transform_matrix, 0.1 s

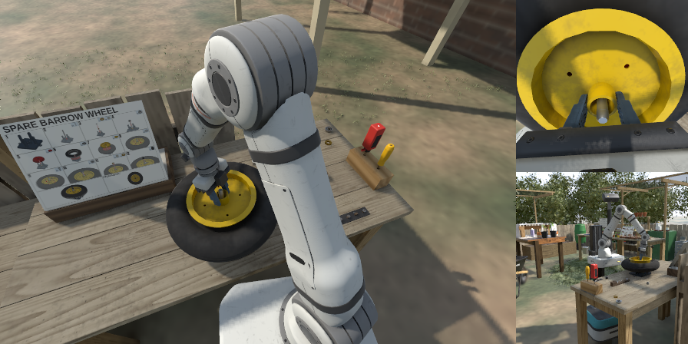R 432 203 157, -11 -17 -98, 82 -57 1, 43. Base. Head -7 49. Camera 1 140 757, 65 -8 -75, -13 -99 0
matrix: 0.565 0.818 -0.108 0.432 0.800 -0.575 -0.174 0.203 -0.205 0.012 -0.979 0.157; gripper: 0.043
base: 0.000 0.000 0.000
head: -0.128 0.854

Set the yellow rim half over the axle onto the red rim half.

matrix: 0.565 0.818 -0.109 0.432 0.799 -0.575 -0.174 0.204 -0.205 0.011 -0.979 0.144; gripper: 0.032
